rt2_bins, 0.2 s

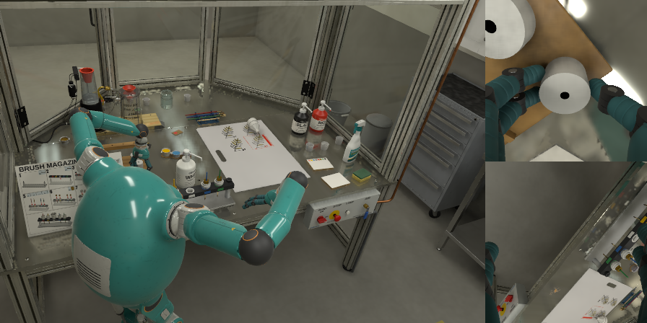R 243 -380 344, 4 41 -91, -20 90 39, 126, tips 0 -75 146, 12 74 147, -12 74 147. L 414 415 37, -7 -2 -100, 17 -99 0, 40, tips 0 29 146, 12 -27 147, -12 -28 147. Base. Camera -732 -820 1334, 71 40 -58, 56 -82 11

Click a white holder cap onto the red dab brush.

0 128 128 128 128 128 128 0 128 128 128 128 128 128 128 128 128 128 128 128 128 128 128 210 128 113 121 128 139 124 128 139 124 128 128 128
